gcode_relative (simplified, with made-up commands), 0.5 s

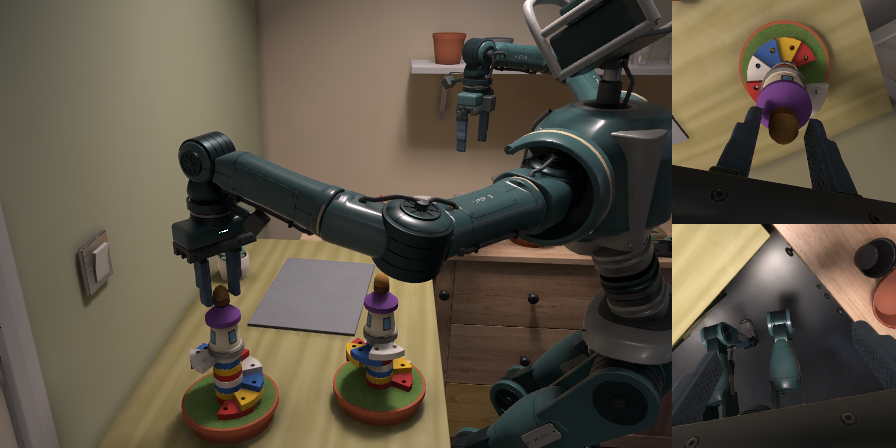R 361 -208 298, 0 0 -100, 0 -100 0, 110. L 402 587 228, 0 0 -100, 19 98 0, 37. Base. Camera -192 1098 649, 55 -74 -38, -81 -59 -1

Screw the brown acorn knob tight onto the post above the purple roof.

T2 G91 G1 X0.1 Y1.0 Z0.3 A0.2 B0.0 C1.5 S15.3
